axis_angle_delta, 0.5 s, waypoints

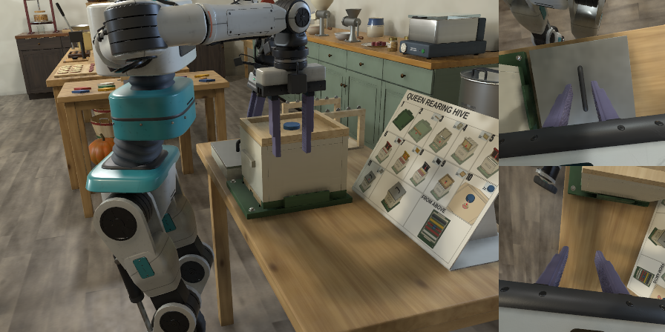R 414 -330 219, 0 1 -100, 94 35 1, 54. L 287 176 118, -24 -9 -97, -34 94 0, 38. Base. Camera 413 -1253 529, -9 93 -35, 100 8 -4

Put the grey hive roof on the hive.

right position: 0.0 -0.4 -0.2; rotation: -0.94 -0.29 -0.20 0.4
left position: 0.0 0.0 -1.4
base: 0.0 0.0 0.0
